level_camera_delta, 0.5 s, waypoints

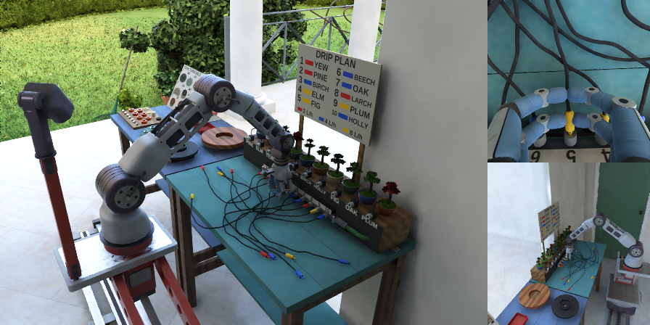R 153 892 1446, 1 100 0, -51 0 86, 0, tips 19 -8 131, 18 5 131, -18 11 130, -18 -11 129. Base. Camera 915, 0 46 89, 100 0 0

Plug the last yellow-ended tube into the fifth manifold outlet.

R506501503500500500500t500516488i500476481m500479485r500522485 B500500500
